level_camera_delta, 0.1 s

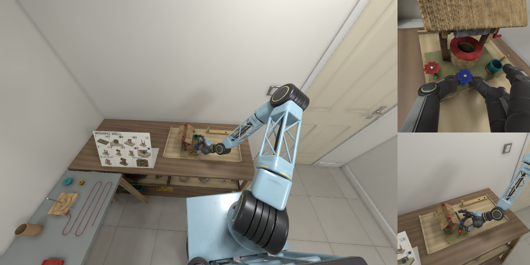R -16 926 625, -66 59 46, 48 -14 87, 0, tips 0 -13 175, 30 94 176, 0 9 177, -30 95 176. Camera 998, 0 76 64, 100 0 0

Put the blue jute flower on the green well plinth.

R500506500t500508497i500500500m500487494r500501499
